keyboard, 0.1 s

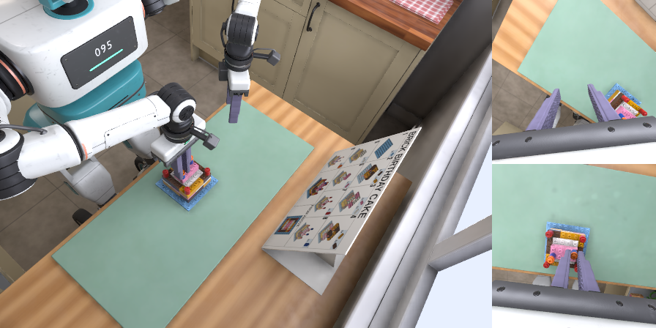R -78 750 442, 0 100 0, -61 0 -79, 15. L 44 711 631, 0 100 -1, 13 -1 -99, 60. Base. Camera 866, 10 84 53, 99 -12 0

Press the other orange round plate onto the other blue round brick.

R> z15
